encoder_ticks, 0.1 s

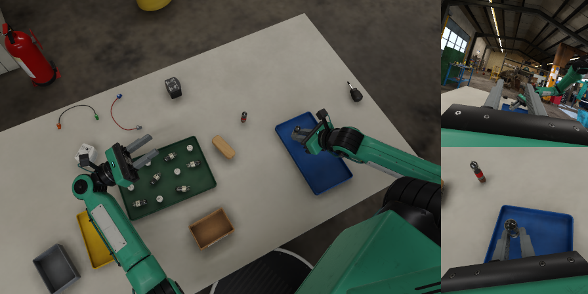R joints -43 41 16 125 -152 42 19, 383 -458 38, 67 -1 -74, -1 -100 0, 18. L joints 38 -6 -9 55 113 -97 104, 633 -45 248, -30 -88 36, -92 37 14, 41. Torso joints 738. Camera 276 107 1067, 24 -31 -92, -74 -67 3
1553,2519,2235,3474,322,2532,2265,18,2478,1985,1945,2673,3330,949,3233,41,738

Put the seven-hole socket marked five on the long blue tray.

1555,2516,2231,3468,320,2526,2262,0,2478,1985,1945,2673,3330,949,3233,41,738
